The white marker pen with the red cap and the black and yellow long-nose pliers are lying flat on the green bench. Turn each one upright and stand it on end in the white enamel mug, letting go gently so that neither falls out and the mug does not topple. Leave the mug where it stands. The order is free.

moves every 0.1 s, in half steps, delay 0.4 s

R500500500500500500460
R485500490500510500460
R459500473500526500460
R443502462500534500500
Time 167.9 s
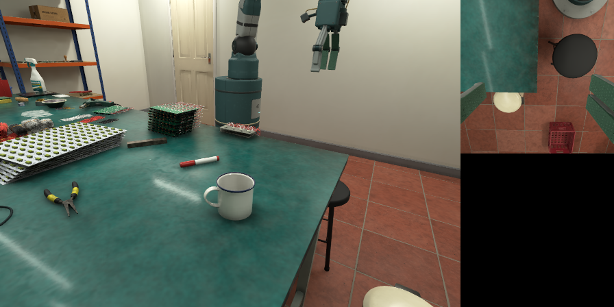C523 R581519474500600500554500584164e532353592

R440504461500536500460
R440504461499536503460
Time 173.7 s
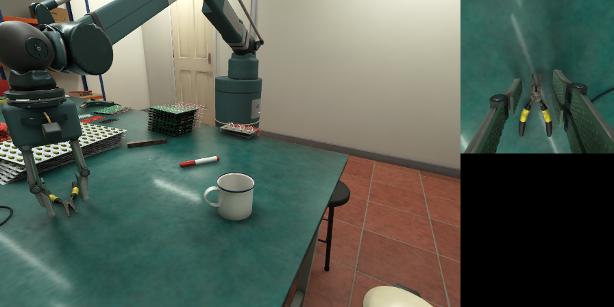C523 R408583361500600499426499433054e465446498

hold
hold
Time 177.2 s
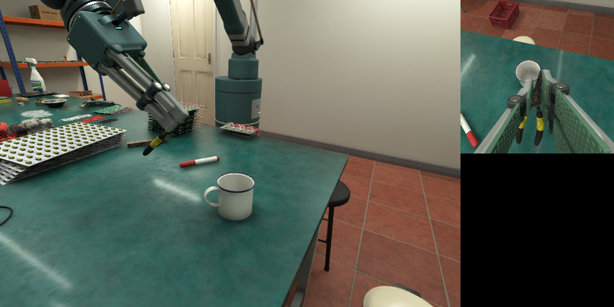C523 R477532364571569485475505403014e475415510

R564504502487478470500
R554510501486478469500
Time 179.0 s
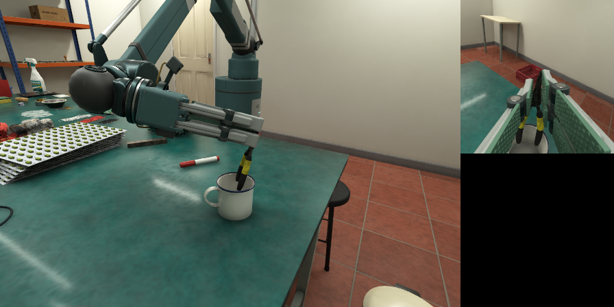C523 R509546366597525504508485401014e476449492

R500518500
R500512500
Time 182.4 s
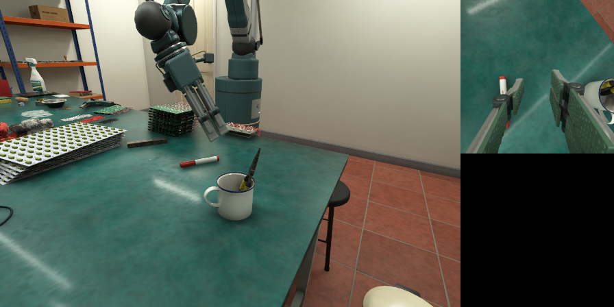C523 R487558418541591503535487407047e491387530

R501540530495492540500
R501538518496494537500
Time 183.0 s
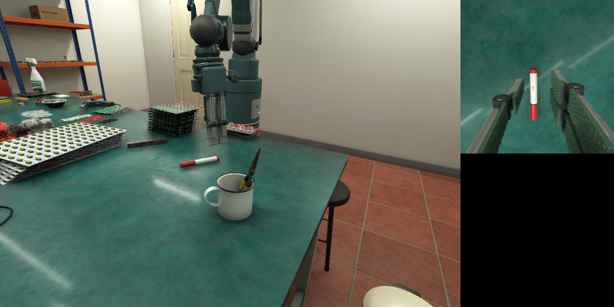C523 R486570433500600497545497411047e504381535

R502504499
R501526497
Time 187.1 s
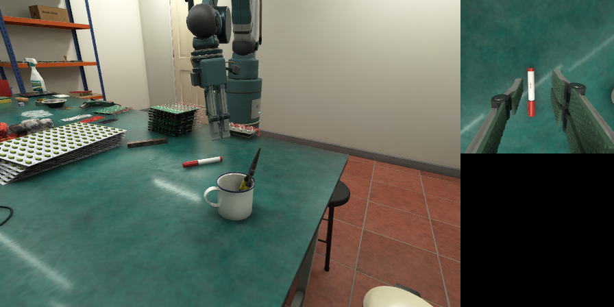C523 R489565431506600499541497409051e503380537

R500500500501500502500
R500500500
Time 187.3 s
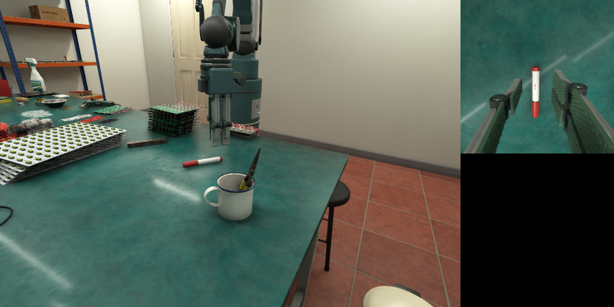C523 R489571432496600497543499410053e505381535

hold
hold
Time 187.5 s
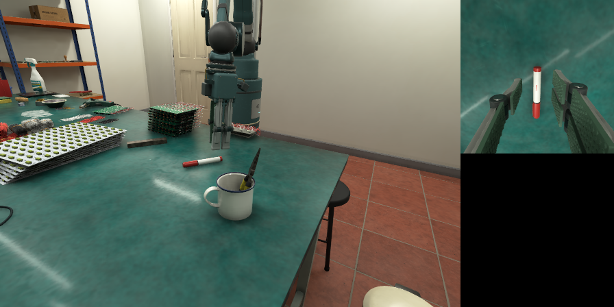C523 R489572433494600497543500410053e506382534

hold
R500528500
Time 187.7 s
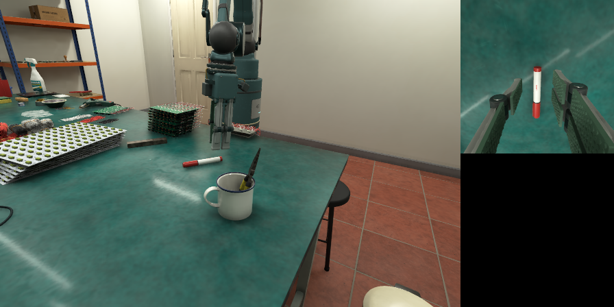C523 R489572433493600497543500410053e506382534

R500552500
R499554498
R500540500
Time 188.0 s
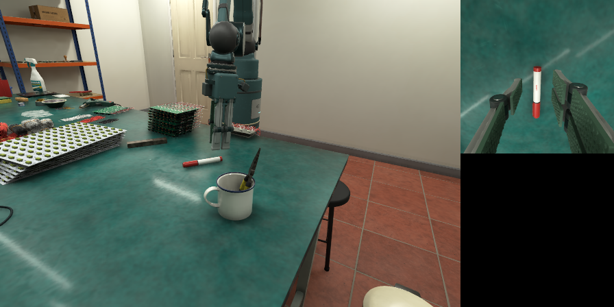C523 R489572433494600497543500410053e506382534

R500532500
R500522500
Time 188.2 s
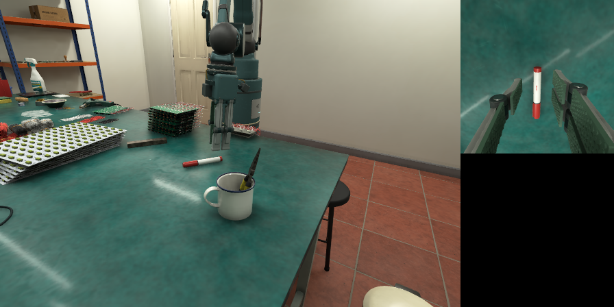C523 R489576433494600497543500410053e506385530

R500510500
hold
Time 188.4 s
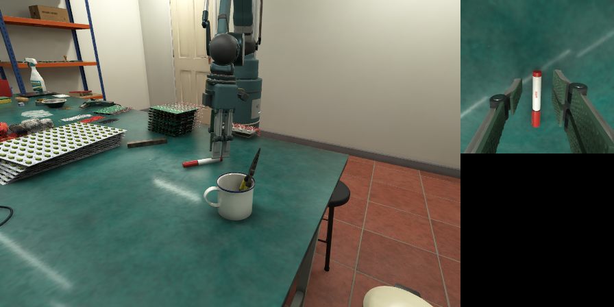C523 R489581433493600497543500410053e505388527

hold
R500500500500500500460
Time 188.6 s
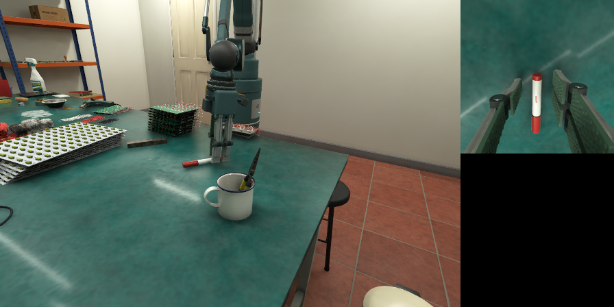C523 R489585433493600497543500410053e505390525

R500500500500500500460
R500500500500500500460
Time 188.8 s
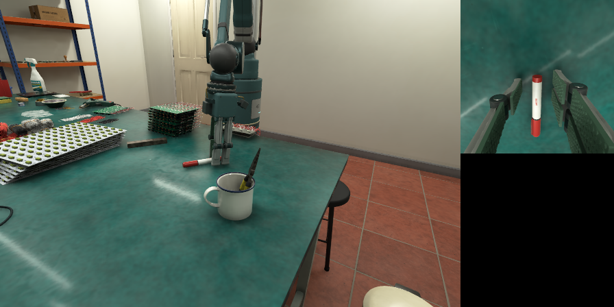C523 R489585433494600497543500410054e505390525

hold
R500500500500500500469
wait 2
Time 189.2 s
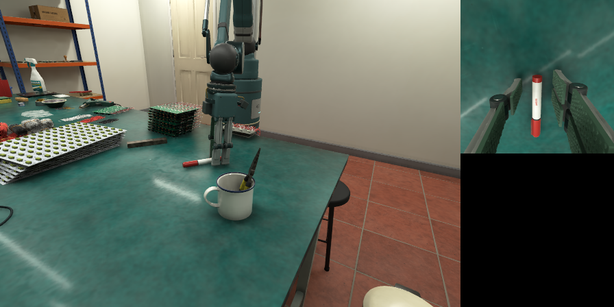C523 R489585433494600497543500410049e505390525

hold
hold
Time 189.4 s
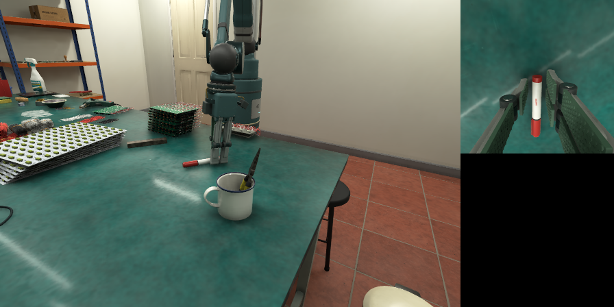C523 R489585433494600497543500410016e505390525

R500500500500500500490
R500496500
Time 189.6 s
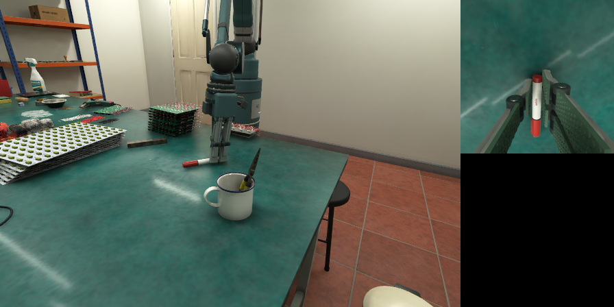C523 R489585432494600497543500410016e505390525

R502476499501500497500
R501452497500502493500
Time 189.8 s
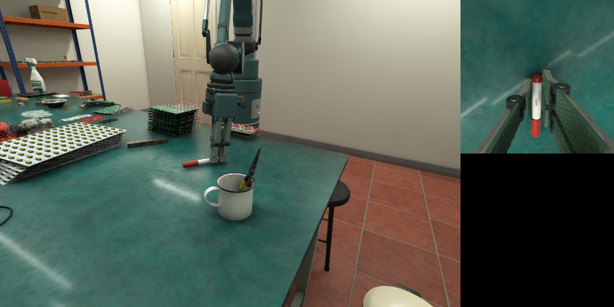C523 R489585432494600497543500410016e505390525

R501428490503504482500
R501412478506506471500
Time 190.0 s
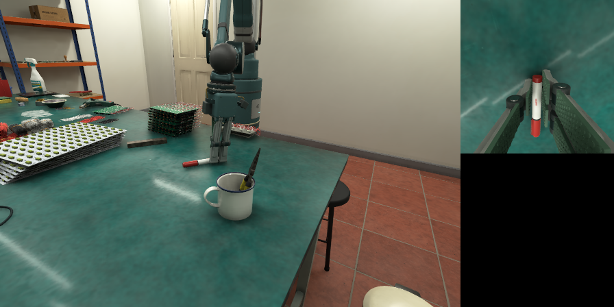C523 R489585432494600497543500410016e505390525

R501408467507508464500
R505414458506510462500
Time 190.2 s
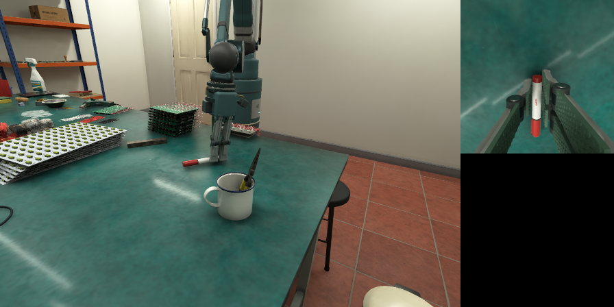C523 R489582432495600498543500410016e505387528

R505422449506510462500
R504428440506510462500
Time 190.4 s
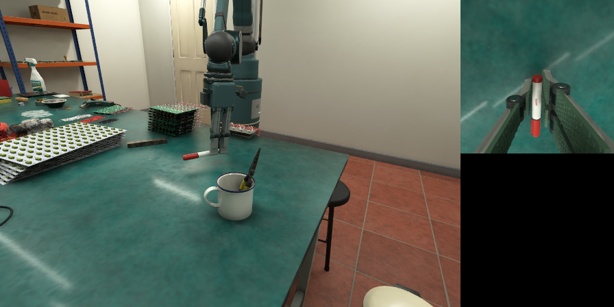C523 R489573431503600500541499409016e502383533

R505436432505510460500
R507442429505510460500
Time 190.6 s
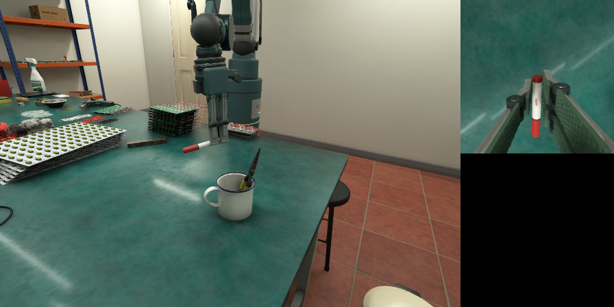C523 R489563427516599502538496407016e499382535

R507450424506510459500
R506458423506510459500
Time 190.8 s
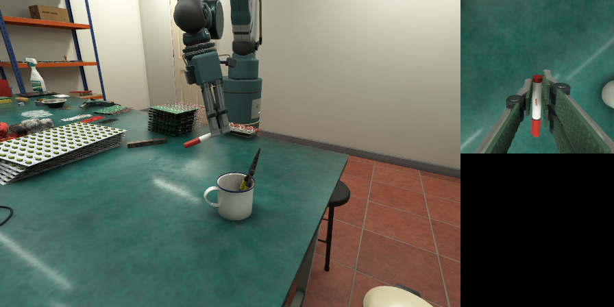C523 R490554421529596505534494406016e495384533

R505464421505512460500
R508470419505512460500
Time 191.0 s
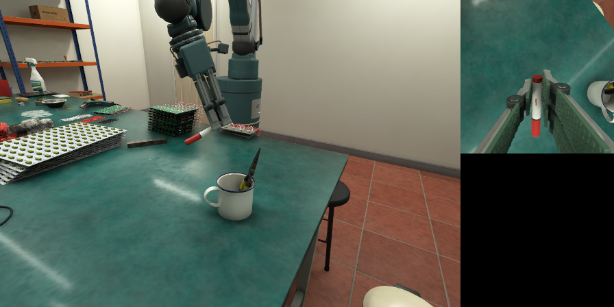C523 R491547414542591506529492405016e491388530

R505476418505512460500
R505482421505512458500
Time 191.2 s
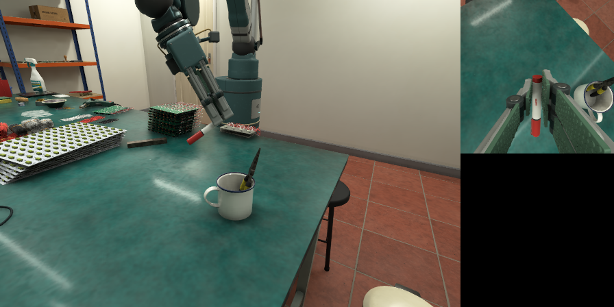C523 R492542405554584507525492404016e487394524

R506488427505512458500
R505494430506512459500
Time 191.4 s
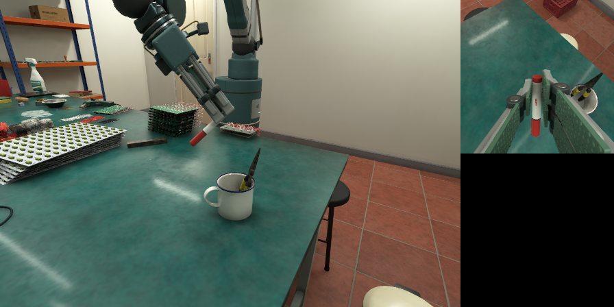C523 R493538397565575507520491402016e483402518

R504498435506512459500
R503504442505512460500
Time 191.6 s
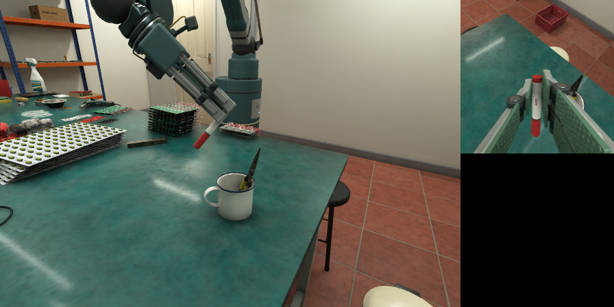C523 R493535388575565507516492402016e479411512

R502508452506512459500
R503514461506512459500
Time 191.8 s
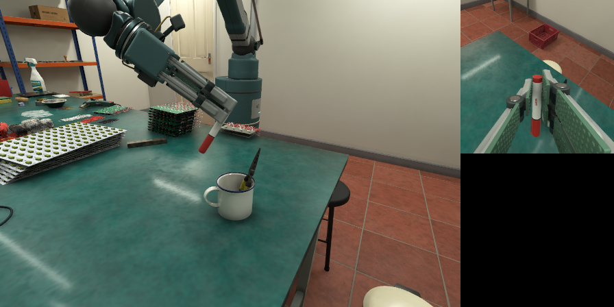C523 R494534380584553505511492401016e476421506

R503520473506512459500
R502520483507510464500
